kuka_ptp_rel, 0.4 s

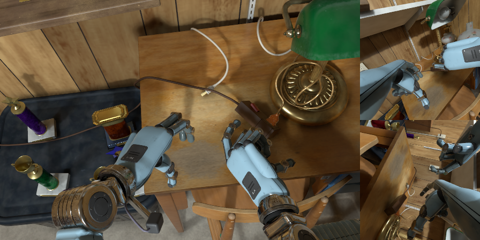R joints 20 10 -37 129 -60 -106 -17, 454 -195 135, -5 -88 -47, 100 -5 -1, 73, tips 16 22 127, 16 155 128, 7 69 82, -9 63 71, -21 60 63. L joints 74 44 -58 83 109 -51 -21, 560 -61 154, -27 -14 -95, -37 93 -3, 80, tips 16 -41 127, 25 -137 128, 6 -138 128, -9 -63 71, -20 -61 63. Torso joints 313. Camera 366 89 794, 34 -30 -89, -76 -64 -8

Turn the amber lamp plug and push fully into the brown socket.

R: PTP_REL {A1 -1.21, A2 -0.19, A3 4.45, A4 1.99, A5 4.42, A6 1.32, A7 2.21}
R: GRIP(43.9)
R: SET_thumb({thumb_x -0.3, thumb_y 21.7, thumb_z 1.2})
R: SET_index({index_x -0.4, index_y -16.8, index_z 0.6})
